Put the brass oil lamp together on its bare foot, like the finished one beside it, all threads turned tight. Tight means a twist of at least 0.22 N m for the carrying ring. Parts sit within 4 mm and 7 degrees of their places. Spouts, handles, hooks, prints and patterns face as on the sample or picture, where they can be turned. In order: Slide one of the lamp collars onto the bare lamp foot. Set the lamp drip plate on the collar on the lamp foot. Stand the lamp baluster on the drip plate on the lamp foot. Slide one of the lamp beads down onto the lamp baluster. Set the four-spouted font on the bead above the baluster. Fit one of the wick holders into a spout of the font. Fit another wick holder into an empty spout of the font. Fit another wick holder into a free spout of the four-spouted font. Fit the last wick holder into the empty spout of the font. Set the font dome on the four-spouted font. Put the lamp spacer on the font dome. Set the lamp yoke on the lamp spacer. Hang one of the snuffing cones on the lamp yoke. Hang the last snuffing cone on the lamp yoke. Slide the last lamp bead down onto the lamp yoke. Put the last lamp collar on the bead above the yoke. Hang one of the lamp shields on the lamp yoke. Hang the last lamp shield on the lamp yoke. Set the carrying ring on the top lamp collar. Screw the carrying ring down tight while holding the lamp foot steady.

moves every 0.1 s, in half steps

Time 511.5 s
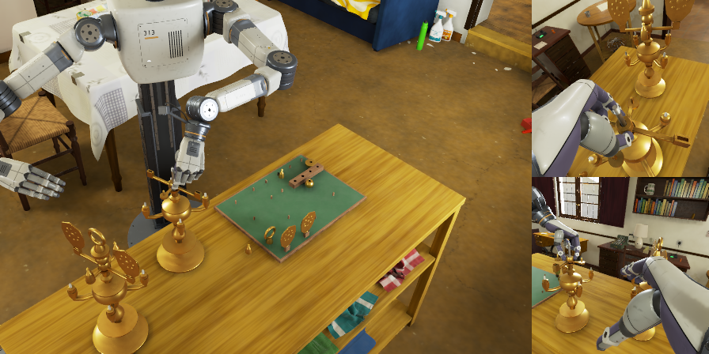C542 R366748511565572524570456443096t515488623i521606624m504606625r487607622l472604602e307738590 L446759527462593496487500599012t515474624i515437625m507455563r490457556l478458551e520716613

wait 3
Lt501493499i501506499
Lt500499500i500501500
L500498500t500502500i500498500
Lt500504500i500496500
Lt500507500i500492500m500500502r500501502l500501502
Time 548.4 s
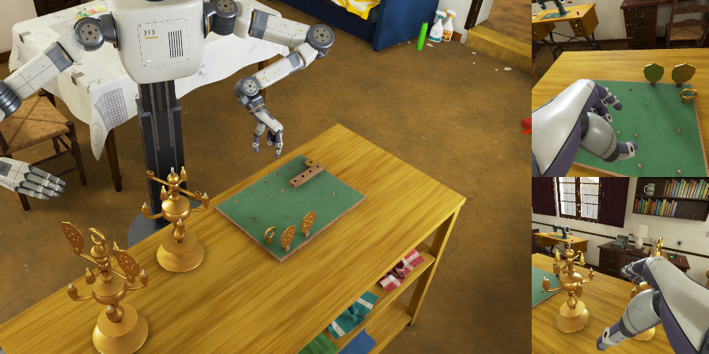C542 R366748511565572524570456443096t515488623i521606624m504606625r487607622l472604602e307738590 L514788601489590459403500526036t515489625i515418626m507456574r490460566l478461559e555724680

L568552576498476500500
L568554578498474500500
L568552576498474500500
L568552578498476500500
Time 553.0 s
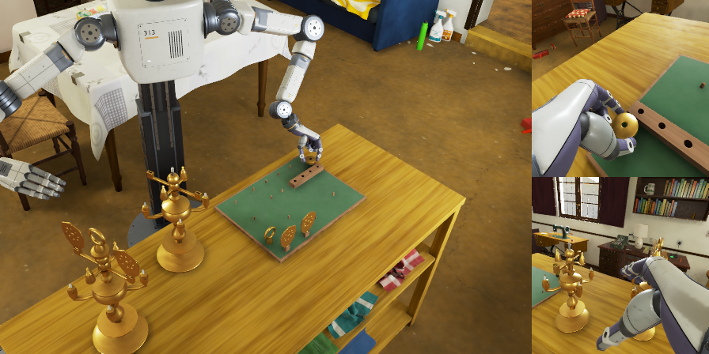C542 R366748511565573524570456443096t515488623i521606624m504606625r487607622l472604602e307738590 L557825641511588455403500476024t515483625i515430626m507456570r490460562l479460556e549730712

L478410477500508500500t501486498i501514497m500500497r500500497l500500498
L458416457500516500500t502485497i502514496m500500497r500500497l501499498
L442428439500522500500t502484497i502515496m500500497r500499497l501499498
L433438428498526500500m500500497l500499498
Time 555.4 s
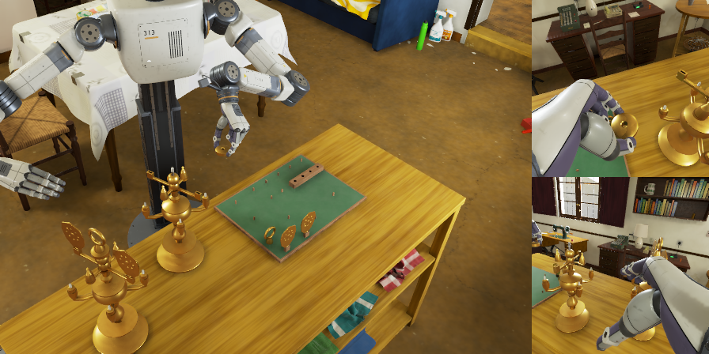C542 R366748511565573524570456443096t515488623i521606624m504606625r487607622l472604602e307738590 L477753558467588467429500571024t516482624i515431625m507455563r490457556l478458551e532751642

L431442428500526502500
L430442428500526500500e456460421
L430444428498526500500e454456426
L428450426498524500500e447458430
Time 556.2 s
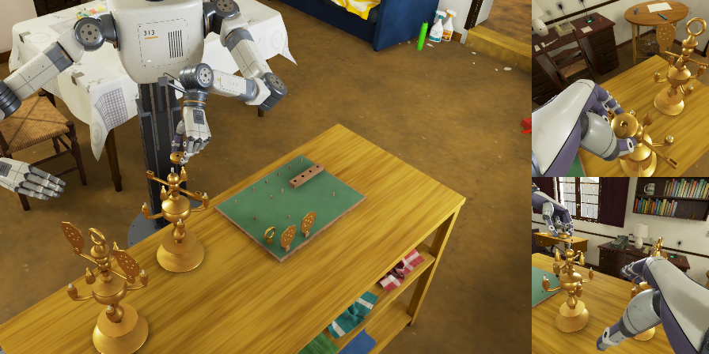C542 R366748511565572524570456443096t515488623i521606624m504606625r487607622l472604602e307738590 L449738529459589478452499588024t516482624i515431625m507455563r490457556l478458551e511737613

L473506471
L489504489
hold
hold
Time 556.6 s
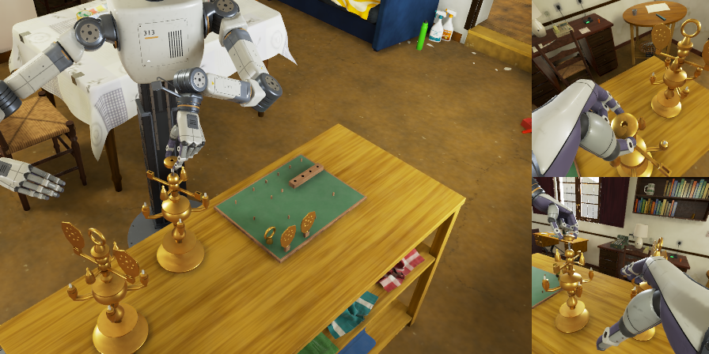C542 R366748511565573524570456443096t515488623i521606624m504606625r487607622l472604602e307738590 L446739527459588478452500588024t516482624i515431625m507455563r490457556l478458551e507736611

hold
L500504498
L498510498
L500514498
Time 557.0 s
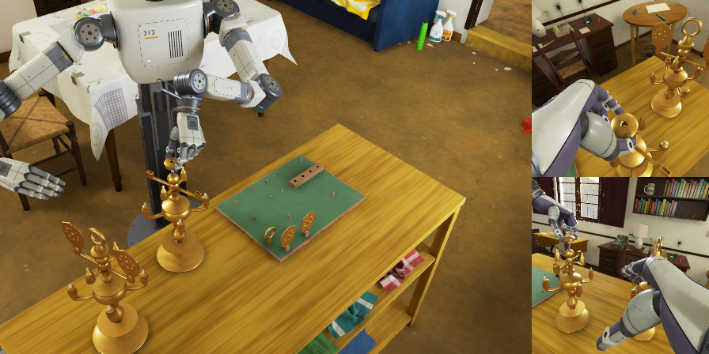C542 R366748511565572524570456443096t515488623i521606624m504606625r487607622l472604602e307738590 L446741527459588478452500588024t516482624i515431625m507455563r490457556l478458551e507737611

L500516500
L502518500
L500520500
L500518500
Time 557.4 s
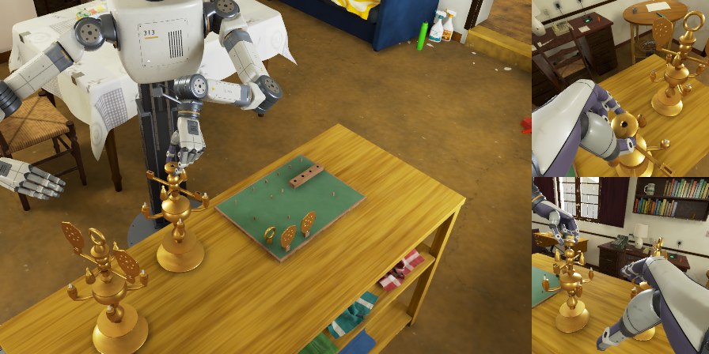C542 R366748511565572524570456443096t515488623i521606624m504606625r487607622l472604602e307738590 L446744526459588478452500588024t516482624i515431625m507455563r490457556l478458551e507739612

L500518500
L500518502
L500518502
L500510500
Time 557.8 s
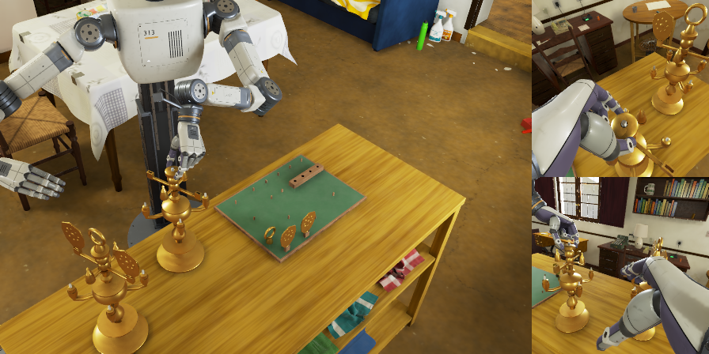C542 R366748511565572524570456443096t515488623i521606624m504606625r487607622l472604602e307738590 L446748527459588478452500588024t516482624i515431625m507455563r490457556l478458551e507741613

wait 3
Lt500492499i501508499
Lt500501500i500501500
Lt500502500i500498500
Lt500504500i500496500
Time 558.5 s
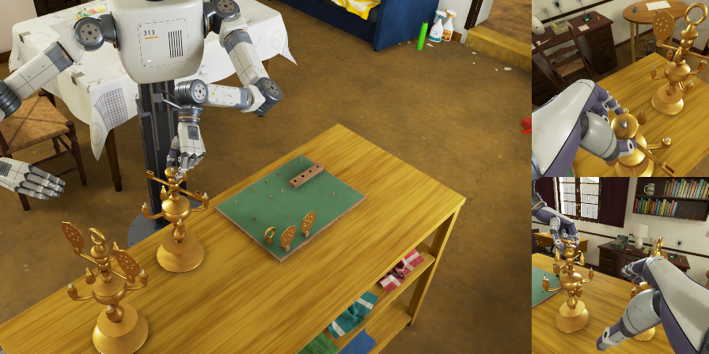C542 R366748511565572524570456443096t515488623i521606624m504606625r487607622l472604602e307738590 L446748526459588477452500588027t515485624i515429626m507455563r490457556l478458551e507741613

Lt500507500i500489500m500501503r500501502l500501501
Lt500505500m500501506r500503503l500502504
Lt499500500i501494500m500500506r500502506l500501503
Lt500498500m500500506r500501504l501501505
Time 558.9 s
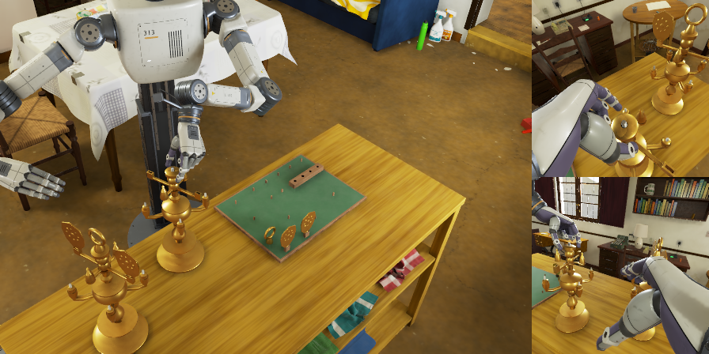C542 R366748511565572524570456443096t515488623i521606624m504606625r487607622l472604602e307738590 L446748526459588477452500588037t515490624i515419626m507456568r490460560l478460554e507741613

L502490502t500498500m499500505l501501504
L506476505t500499500i500501500m499500504r500500502l501501504
L511456507r500500502l500500502e513472493
L515444508m500500501r500500502
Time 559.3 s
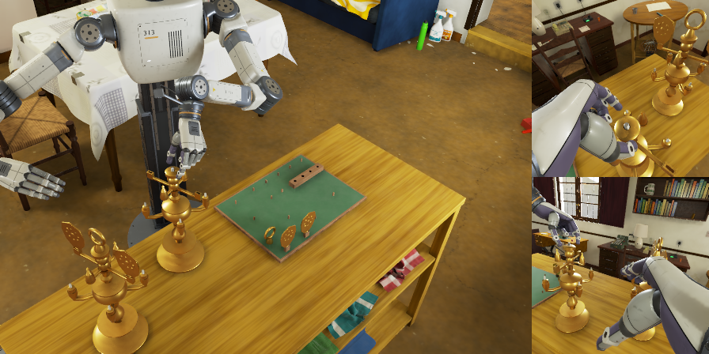C542 R366748511565572524570456443096t515488623i521606624m504606625r487607622l472604602e307738590 L447744527459588477452500588035t515488624i515419626m506456574r490460564l479461559e508739613

L517442508r500500502l500500501
L515454508r500500502
L509468505
hold
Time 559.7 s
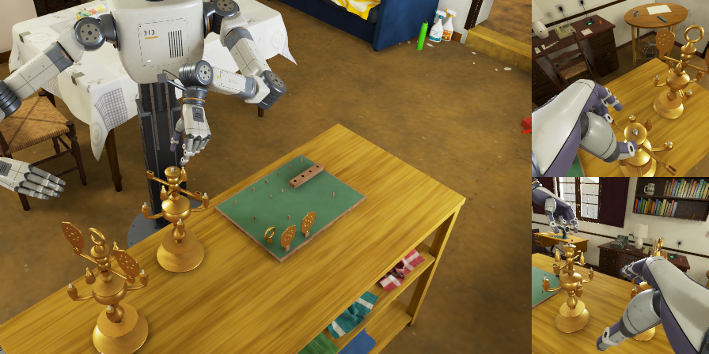C542 R366748511565572524570456443096t515488623i521606624m504606625r487607622l472604602e307738590 L450734529459588477452500588035t515488624i515420626m506456574r490460566l479461560e510734612

L500496500
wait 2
Li500498500m500500501
Lt500505501i501492501m500499512
Lt500514501i504485501m499486535
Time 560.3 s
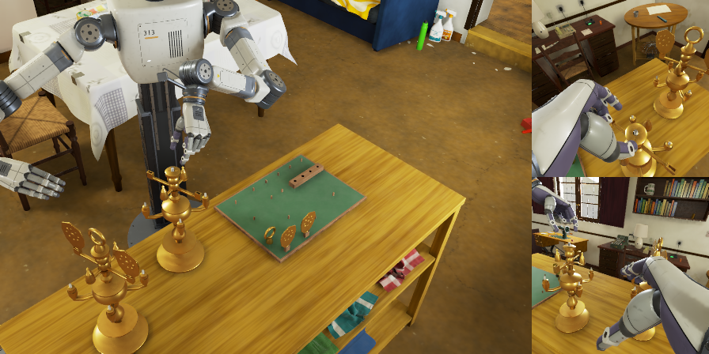C542 R366748511565572524570456443096t515488623i521606624m504606625r487607622l472604602e307738590 L450734529459588478452500588037t515489625i516416626m506457578r490460566l479461560e510733611

Lt500521499i506480498m499463546
Lt500518498i506485498m501443535
Li505491498m502454515
Lm501473501
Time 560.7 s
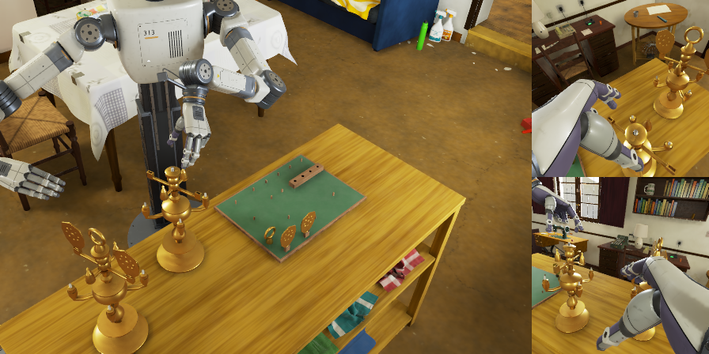C542 R366748511565572524570456443096t515488623i521606624m504606625r487607622l472604602e307738590 L450734529459588478452500588096t515511623i523395625m506403626r490460566l479461560e510734611

hold
hold
L520512504500498496500t500485501i500511501m500512500
L539526508503498494500t500484501
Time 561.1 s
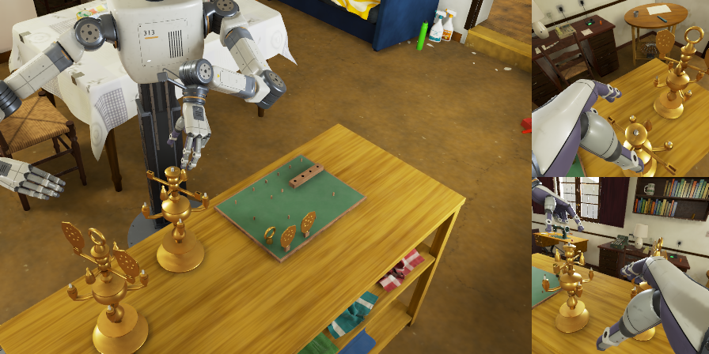C542 R366748511565572524570456443096t515488623i521606624m504606625r487607622l472604602e307738590 L451734529460589477451500587095t515508624i524398625m506397625r490460566l479461560e511734612

L565542513505496492500t500487500i500512500m500512500
L581550515507494491500t500489500i500511500m500512500
L591556516507492489500t500486500i500511500m500512500
L593558518507492489500t500486500i500511500m500512500e551516546
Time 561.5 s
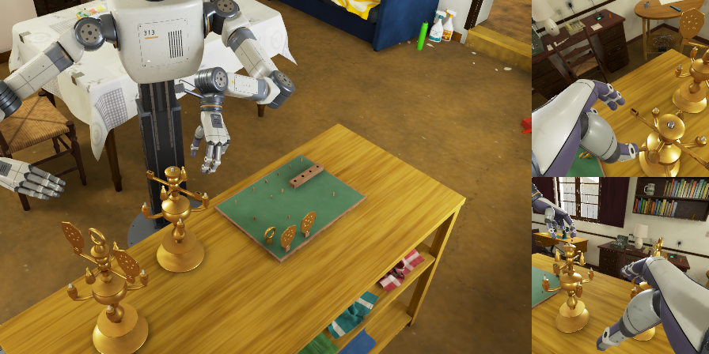C542 R366748511565572524570456443096t515488623i521606624m504606625r487607622l472604602e307738590 L466744532466592480448500585059t515489624i524415626m506415625r490460566l479461560e519738619

L593558518507492489500t500489500i500511500m500512500e551514548
L593560518507492489500t500491500i500512500m500512500e547512547
L593560518507492489500t500491500i500513500m500512500
L593558518508494487500t500501500i500501500m500501500
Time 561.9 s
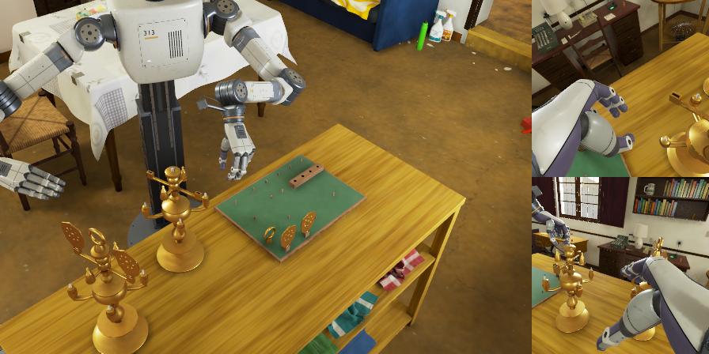C542 R366748511565572524570456443096t515488623i521606624m504606625r487607622l472604602e307738590 L485756536474595482443500582031t515476624i524430626m506430625r490460566l479461560e528741628

L595558519508492487500t501495499i499503499m500503499r500500499l500500499
L593560518508492487500t500500499i500502500m500501500r500499500l501500500
L593560518507492489500t500494499i500506499m500504499r500500499l500500499
L593560518507492489500t501491498i500507499m500505499r500500497l500500497
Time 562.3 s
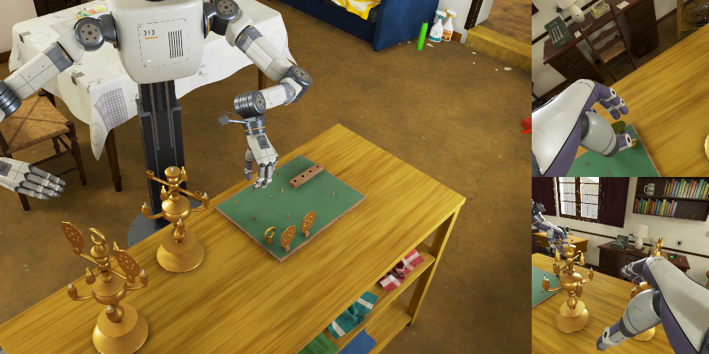C542 R366748511565572524570456443096t515488623i521606624m504606625r487607622l472604602e307738590 L504768540484598487439501580025t515473624i524433625m506433625r490460565l479461559e534743637

L595558519507492489500t500499501i500502500m500503500r500500501l500500501e526502541
L593560518507492489500t500501500m500500501r500500501l500500501e522500537
L593560518508492487500t500496499i499503499m500503499r500499500l500500499e520500534
L593560518508492487500t500499500i500501500m500501500r500500501l501500500
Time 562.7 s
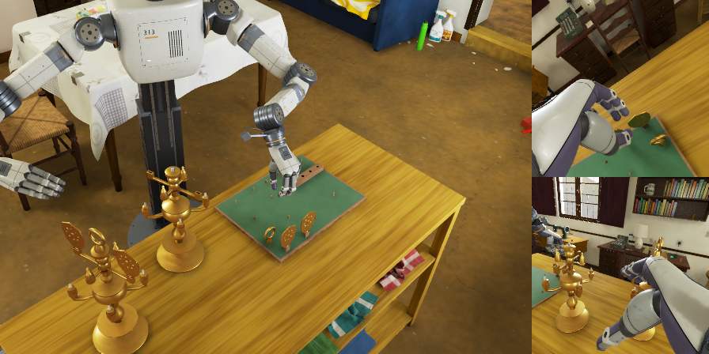C542 R366748511565572524570456443096t515488623i521606624m504606625r487607622l472604602e307738590 L523780544492599491435502576018t515469623i523437625m506436625r490460565l478461559e539744645

L593558516507492489500t500495499i500502499m500502499r500500499l501500499
L591560516507494489500t499505501i501497501m500498501r500500501l500500501
L581566515505494489500t499504501l500500501
L569570514505494491500i500498501
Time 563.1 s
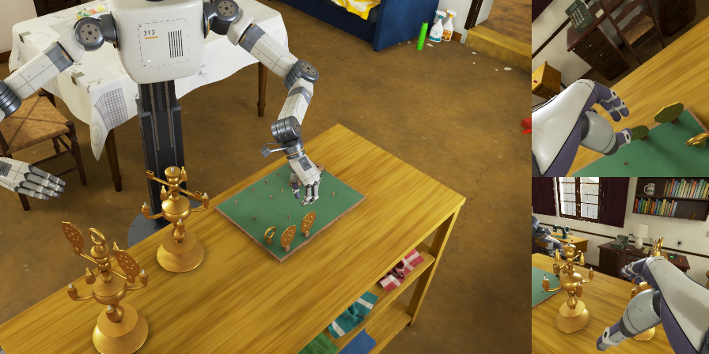C542 R366748511565572524570456443096t515488623i521606624m504606625r487607622l472604602e307738590 L541792547500600496432503573019t515470624i524436625m506436625r490460565l479461559e540745650

L542562507503496494500t500501501
L518546502
L504526500
hold
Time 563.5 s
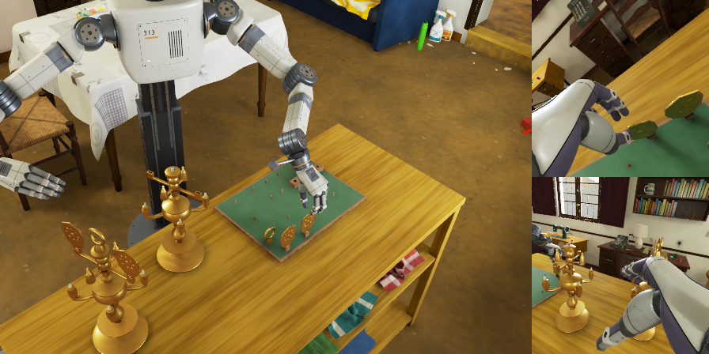C542 R366748511565572524570456443096t515488623i521606624m504606625r487607622l472604602e307738590 L547802548502600497431504572021t515471624i524436625m506435625r490460566l479461559e539748650

hold
L500500500
hold
L498508500
L498522500500500498500
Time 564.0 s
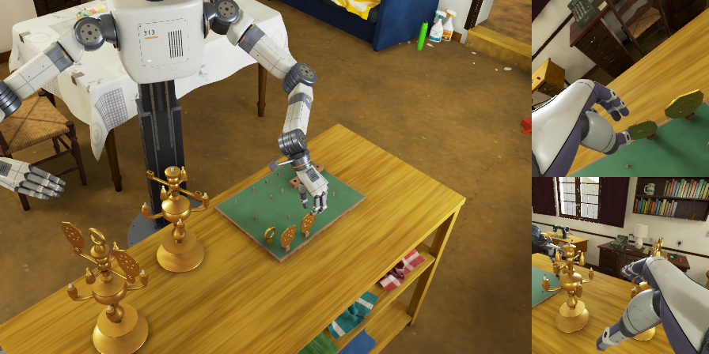C542 R366748511565572524570456443096t515488623i521606624m504606625r487607622l472604602e307738590 L547802548502600497431504572020t515471625i524436625m506435625r490460566l479461559e539748650

L498536500e494508497
L500540500
L500536498498500500500
L500530498
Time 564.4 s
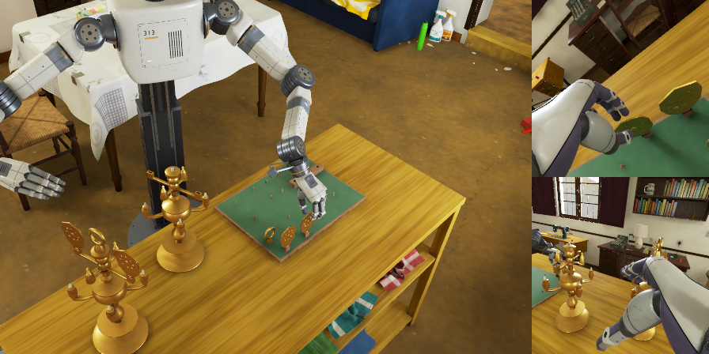C542 R366748511565572524570456443096t515488623i521606624m504606625r487607622l472604602e307738590 L547809548503600497431505572020t515471625i524436625m506435625r490460566l479461559e538750650

L500522500
hold
hold
hold
Lt500494500i500505500m500504500
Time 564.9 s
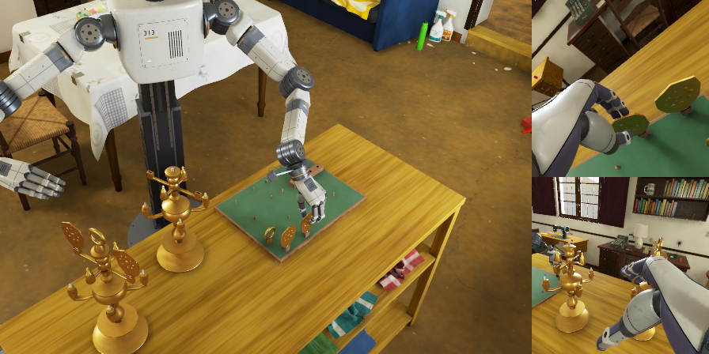C542 R366748511565572524570456443096t515488623i521606624m504606625r487607622l472604602e307738590 L547812548503600496431505572020t515471625i524436625m506435625r490460566l479461559e537752650

hold
Lt500494500i500506500m500505500
Lt500495500i500506500m500505500
Lt500495500i500506500m500505500
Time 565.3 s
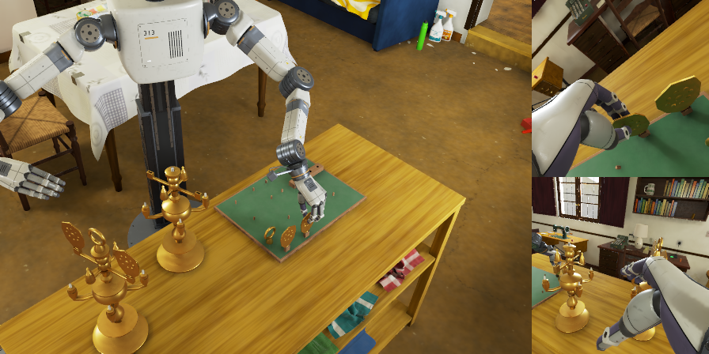C542 R366748511565572524570456443096t515488623i521606624m504606625r487607622l472604602e307738590 L547812548503600496431505572007t515464625i524442626m506441625r490460566l479461559e537751650

Lt500495500i500506500m500505500
Lt500495500i500505500m500505500
Lt500500499i500501499m500505500
Lt501495498i499503498m500501499
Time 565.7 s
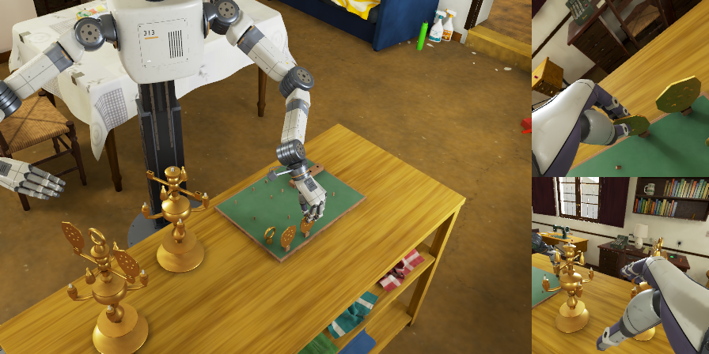C542 R366748511565572524570456443096t515488623i521606624m504606625r487607622l472604602e307738590 L547812548503600496431505572000t515462625i524447626m506446626r490460566l479461559e537751650

L500502500t501489496i499505498m500502498r500500498l500500499
Lt501485495i498506498m500503497r500500497l500500497
Li498507498l501500497
L500498500m499505498r500500497l501499497
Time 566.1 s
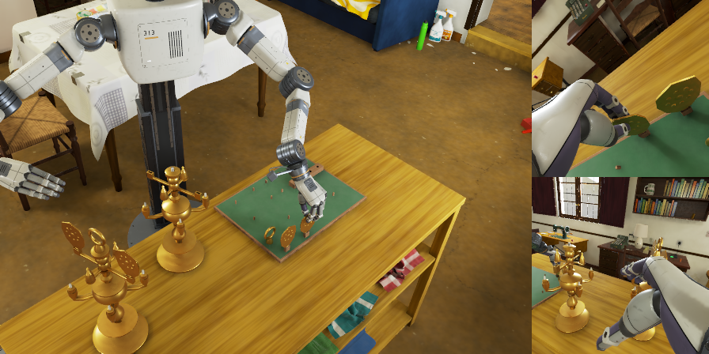C542 R366748511565572524570456443096t515488623i521606624m504606625r487607622l472604602e307738590 L547812548503600496431505572000t515460624i524447626m507445625r490460564l479461557e537752650

L500484500t502488496r500500497
L500464500r500500497l500500498
L496436498500502500500m500505497r500500497l500500498
L487418494500506500500
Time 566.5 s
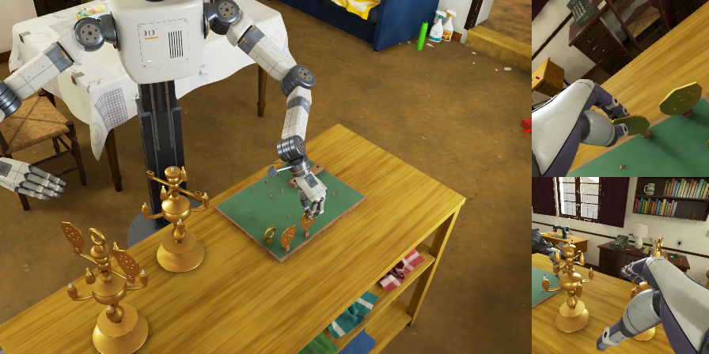C542 R366748511565572524570456443096t515488623i521606624m504606625r487607622l472604602e307738590 L547806548503600497431505572000t514460624i524448626m506445625r490460560l479460554e538750650

L465410486500516500500r500499497l500499498e515466492
L442414479500526500500e512468485
L425420472500532500500e504472478
L419428471500534500500r499499499l500499499e499478474
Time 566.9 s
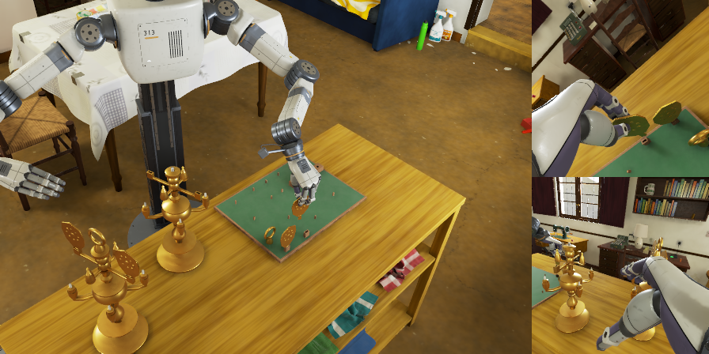C542 R366748511565572524570456443096t515488623i521606624m504606625r487607622l472604602e307738590 L537789544503600496443505582000t515460624i524448626m506445625r490459557l479459552e541744648

L415428468500536500500
L417430469500536500500
L417428469500538500500r500499499
L417428469498538502500
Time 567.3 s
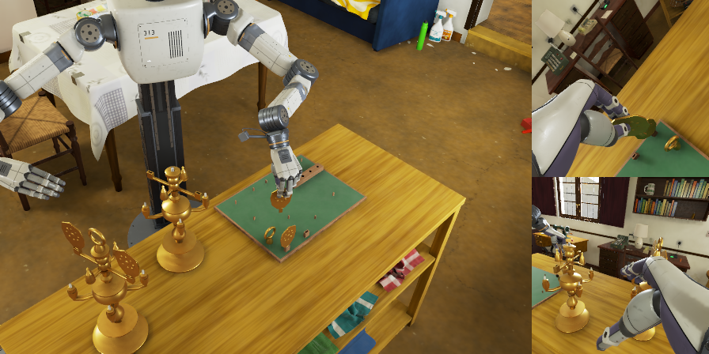C542 R366748511565572524570456443096t515488623i521606624m504606625r487607622l472604602e307738590 L520775538502600495465505594000t515460624i524448626m506445625r490458556l478459551e539739641

L417428469498536502500
L417430471500536500500
L415430468500536500500e477464451
L417430469500536500500
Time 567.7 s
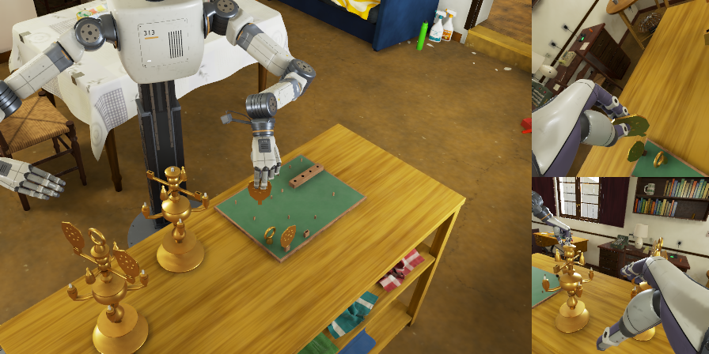C542 R366748511565573524570456443096t515488623i521606624m504606625r487607622l472604602e307738590 L505763533501600494487506599000t515460624i524448626m506445625r490457556l478459551e535734632

L417428469498536502500
L417428471498538502500
L417430471498536500500
L417430469500536500500
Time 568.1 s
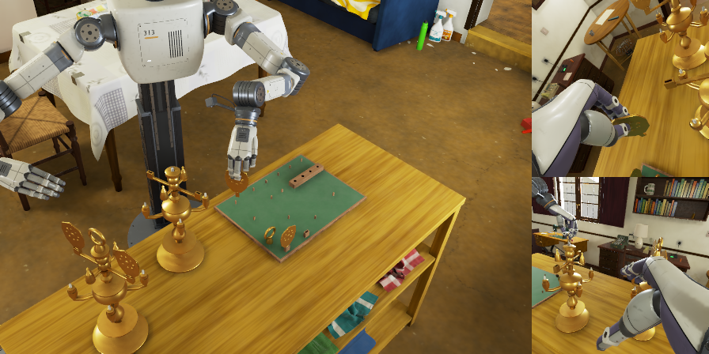C542 R366748511565573524570456443096t515488623i521606624m504606625r487607622l472604602e307738590 L487747526499600493515507599000t515460624i524448626m506445625r490457556l478459551e528727622

L415428468500536500500
L417430469500536500500
L419442471498536500500
L425456472498532502500
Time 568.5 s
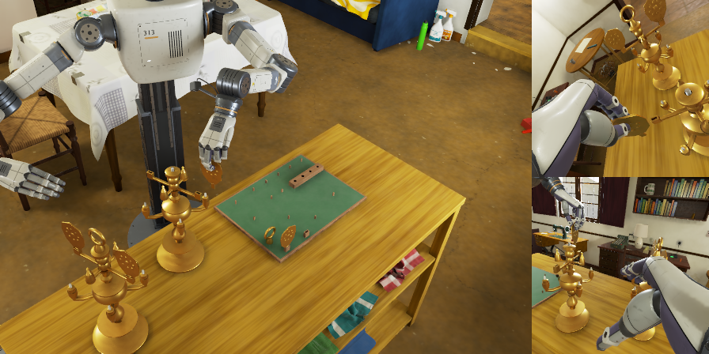C542 R366748511565573524570456443096t515488623i521606624m504606625r487607622l472604602e307738590 L470733519497600494539507592000t515460624i524448626m506445625r490457556l478459551e517718611

L450490480498522502500
L477518491
L496526500500504500500
hold
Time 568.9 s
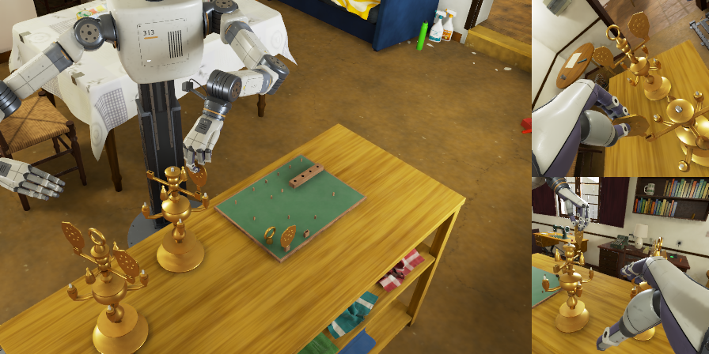C542 R366748511565572524570456443096t515488623i521606624m504606625r487607622l472604602e307738590 L463734517496600494549507587000t515460624i524448626m506445625r490457556l478459551e512718608

L502500500500500500500
hold
hold
hold
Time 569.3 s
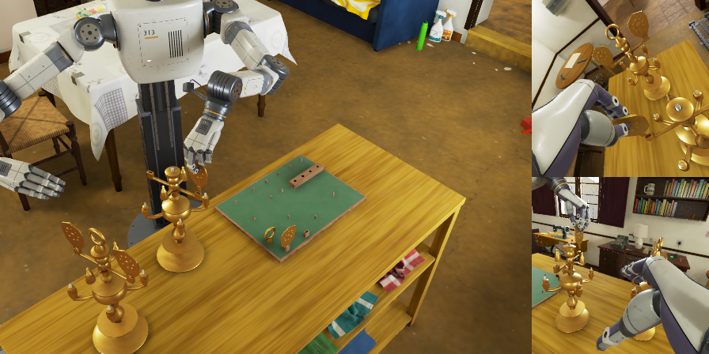C542 R366748511565572524570456443096t515488623i521606624m504606625r487607622l472604602e307738590 L463734517496600494549507587000t515460624i524448626m506445625r490457556l478459551e511718608

L502502500502494502500
L502506500502488504500
L500508502501484506500
L498508502501486506500e508500503
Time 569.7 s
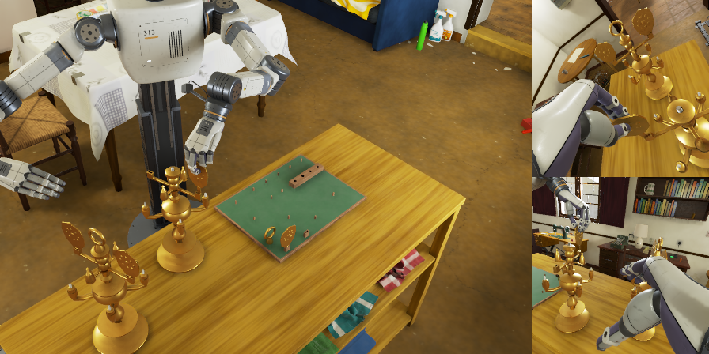C542 R366748511565572524570456443096t515488623i521606624m504606625r487607622l472604602e307738590 L463735517494600494543508590000t515460624i524448626m506445625r490457556l478459551e512719609

Le506498503
L502502500502496500500
hold
hold
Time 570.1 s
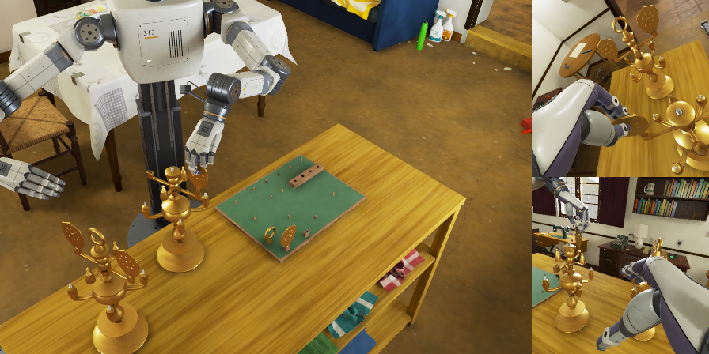C542 R366748511565572524570456443096t515488623i521606624m504606625r487607622l472604602e307738590 L463736517493600495539507592000t515460624i524448626m506445625r490457556l478459551e513719609

hold
L500506502
L500512502500502502500
L500518502
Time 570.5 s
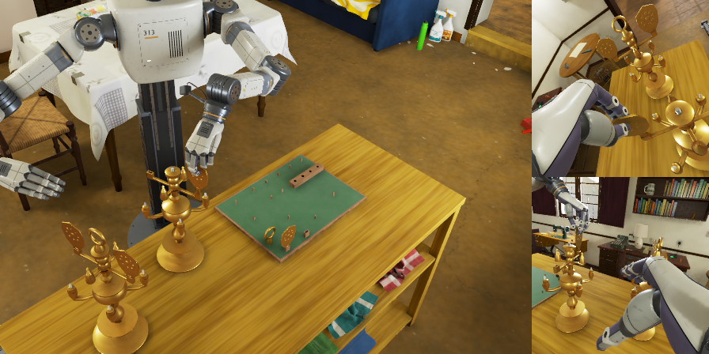C542 R366748511565572524570456443096t515488623i521606624m504606625r487607622l472604602e307738590 L463737517493600495539507592000t515460624i524448626m506445625r490457556l478459551e513720609

L500520500
L500520500
L500518500
hold
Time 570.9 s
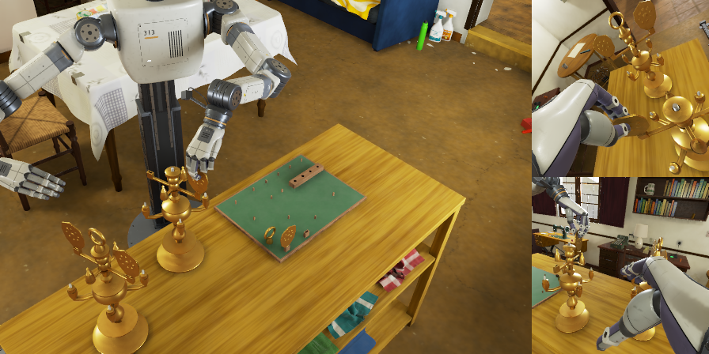C542 R366748511565572524570456443096t515488623i521606624m504606625r487607622l472604602e307738590 L463741517492600495539508592000t515460624i524448626m506445625r490457556l478459551e513722610

L500504500
hold
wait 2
Lt501494498i499503499m500502499
L500498500t501500500i500501500m500501500
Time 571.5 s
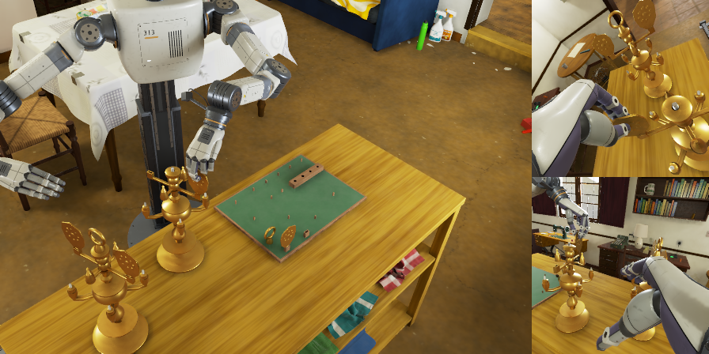C542 R366748511565572524570456443096t515488623i521606624m504606625r487607622l472604602e307738590 L463742517492600495539508592000t515460624i524447626m506445625r490457556l478459551e513722610

Lt500502500i500498500m500498500
Lt500504500i500495500m500496500
Lt500508500i501490499m500490500r500501502l500501502
Li500491499m500493500r500503503l500501504
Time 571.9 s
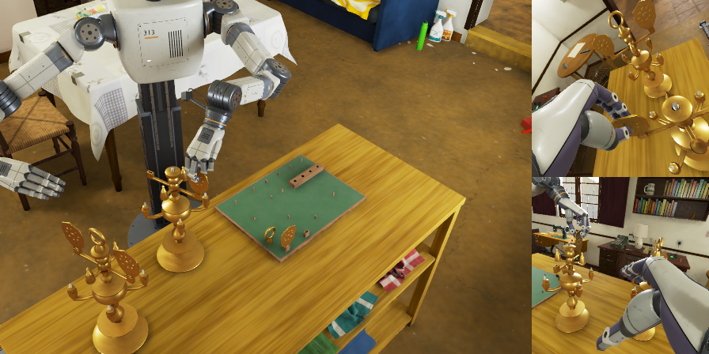C542 R366748511565572524570456443096t515488623i521606624m504606625r487607622l472604602e307738590 L463741517492600495539508592013t515467625i524440625m506438625r490458557l478459552e513722610

Lm500497500r500502506l500501503
Lr500501504l501501505
hold
L500494500t500501499i500499500m500499500r500500502l501501503
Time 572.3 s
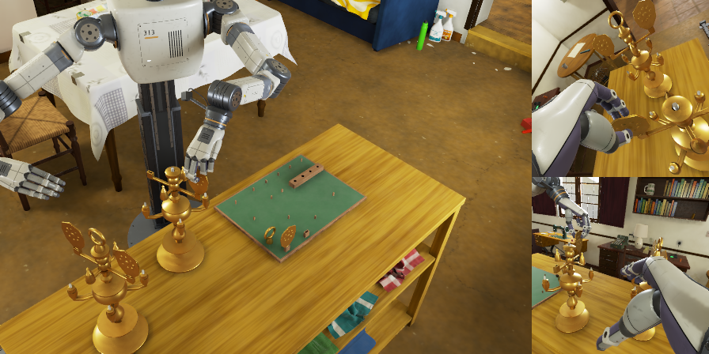C542 R366748511565572524570456443096t515488623i521606624m504606625r487607622l472604602e307738590 L463741517492600495539508592018t515470625i524436625m506437625r490460562l479461558e513722610

L502474502r500500502l500500502
L506450503500498500500t500501500r500500502
L517434506500492500500r500500502l500500501
L535440510500484498500r500500502
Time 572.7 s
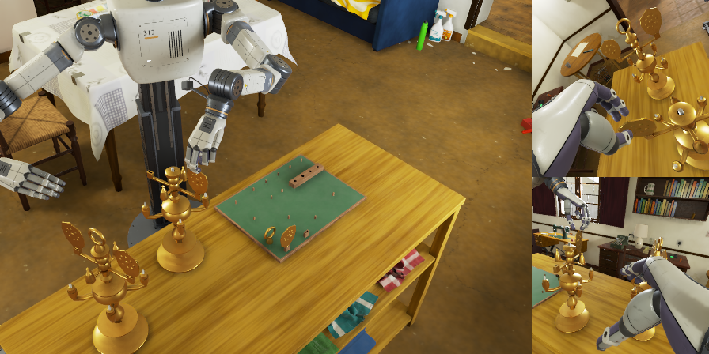C542 R366748511565572524570456443096t515488623i521606624m504606625r487607622l472604602e307738590 L465732518492600495536508593020t515471624i524436625m506436625r490460565l478461559e513718609

L557474514500474498500
L569514516502466498500
L577546517502462500500
L577560517502462498500e544530537
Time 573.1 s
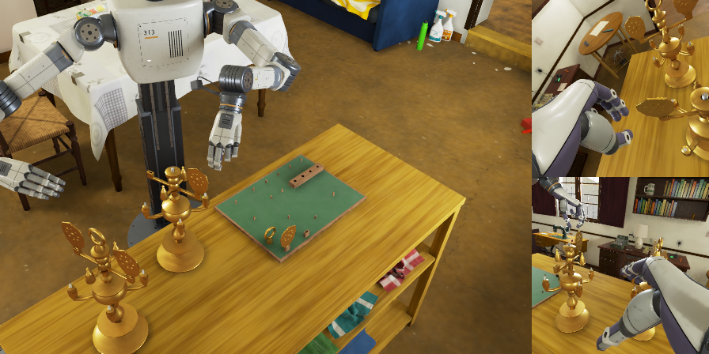C542 R366748511565572524570456443096t515488623i521606624m504606625r487607622l472604602e307738590 L479735521495600494514507599020t515471624i524436625m506436625r490460566l478461560e521719614

L577570517502462498500e542532539
L573574516502462498500e534534536
L573582516502462498500e528540535
L573586516502462498500e524540535
